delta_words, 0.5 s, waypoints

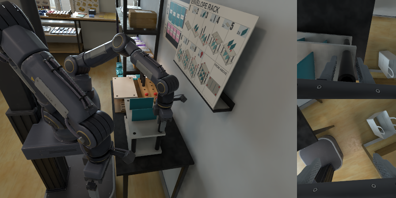R -100 531 286, 0 100 0, -14 0 -99, 110. L 108 566 572, 1 100 0, 21 0 -98, 40. Base. Camera 772, 5 59 81, 100 -9 0

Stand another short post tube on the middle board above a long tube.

R right 0 L left 1 up 99 away 9 tipaway 0 B500500500
